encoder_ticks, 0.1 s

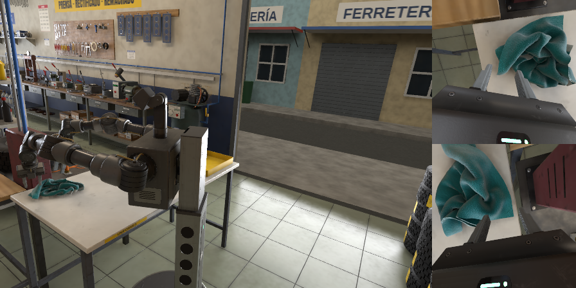R joints 100 9 -128 37 -56 43 67, 738 -210 82, 13 26 -96, 90 -44 0, 63. L joints 99 -8 -117 37 -57 27 97, 727 2 91, 23 -26 -94, -74 -67 0, 50. Torso joints 640. Base. Camera -328 1151 757, 10 -95 -29, -99 -12 7
3185,2153,597,2466,1407,2537,2805,63,3175,1961,721,2467,1396,2353,3156,50,640,0,0,2048

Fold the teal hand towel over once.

3170,2148,587,2446,1419,2545,2802,60,3158,1963,723,2469,1405,2337,3155,50,640,0,0,2048
